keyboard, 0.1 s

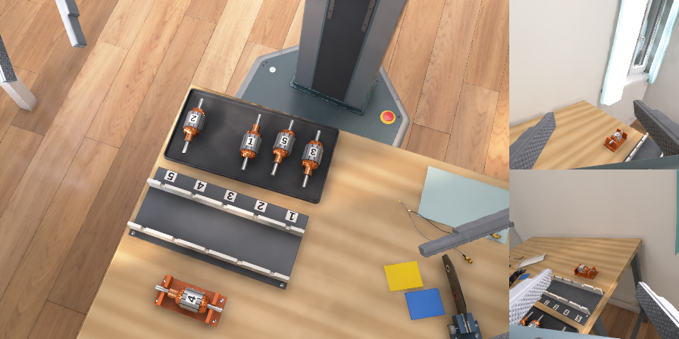R -320 658 436, 34 36 -87, -89 42 -18, 128. L 228 608 73, -93 19 -31, -36 -32 88, 118. Camera 1719, 0 93 36, 100 0 0

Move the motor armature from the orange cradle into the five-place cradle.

L> a15 f5 w1 k1 e2 l2 x11
